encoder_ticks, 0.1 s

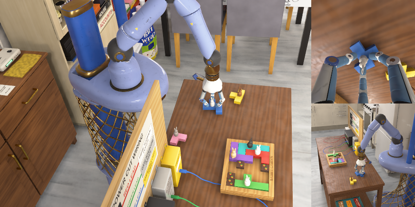R joints -41 39 -13 120 20 23 -48, 398 193 34, 0 -1 -100, 50 87 -1, 34, tips 0 -25 147, 22 13 146, -22 12 146. Torso joints 568. Base. Camera 1017 -794 1122, -52 52 -68, 77 63 -11
1578,2488,1896,3416,2281,2314,1500,34,0,-25,147,22,13,146,-22,12,146,568,0,0,2048

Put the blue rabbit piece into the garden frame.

1578,2487,1896,3417,2281,2313,1500,28,0,-20,147,18,11,146,-18,10,146,568,0,0,2048
